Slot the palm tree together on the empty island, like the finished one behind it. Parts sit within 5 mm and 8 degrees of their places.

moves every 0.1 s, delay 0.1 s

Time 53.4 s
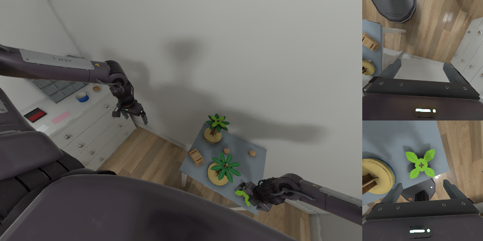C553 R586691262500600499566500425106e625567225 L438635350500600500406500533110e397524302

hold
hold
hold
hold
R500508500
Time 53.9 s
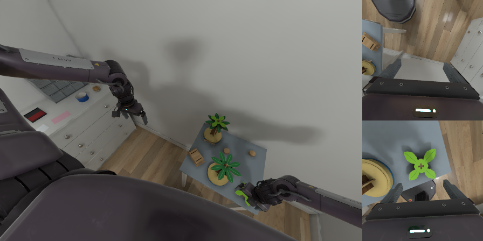C553 R586693262500600500566500425106e625569226 L438634350500600500406500533110e397524302

R500517500
R499523499
R499525499
R499521499
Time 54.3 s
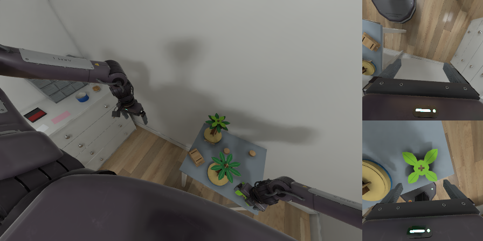C553 R586700262500600500566500425106e623573229 L438634350500600500406500533110e397524302

R500514499500500500460
R500507499501500499460
R500502499501500499460
R500500499500500500460
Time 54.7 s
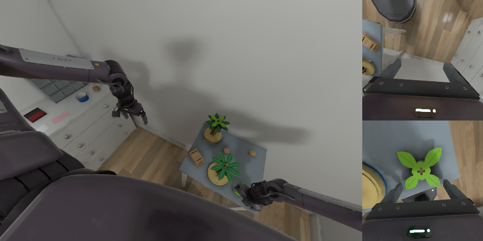C553 R586707262500600500566500425104e621577231 L438634350500600500406500533110e397524302

R500500499500500500460
R500500499500500500490
R500500499500500500490
R500500499500500500490
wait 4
R500488499
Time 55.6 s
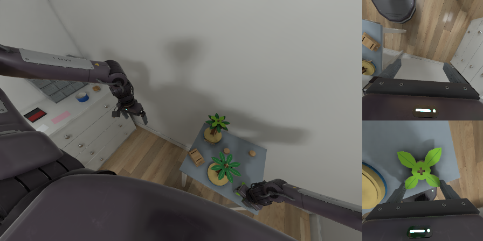C553 R586707262500600500566500425087e621577232 L438634350500600500406500533110e397524302

R500475499
R500463500e509479489
R499454499e510475485
R498448500e509475481
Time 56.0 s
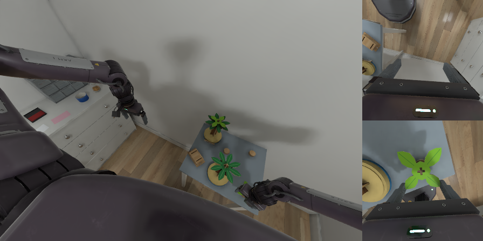C553 R586697262500600500566500425087e624572228 L438634350500600500406500533110e397524302

R498445501e507476481
R497444501e505478483
R496444502499499500500e505481484
R493445504499498500500e502484493
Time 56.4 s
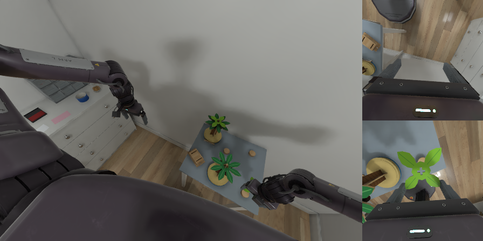C553 R585674263500600501566500425087e627561218 L438635350500600500406500533110e397524302

R490449507499498500500
R487460510500498500500
R482473513500497500500
R475488518499495500500
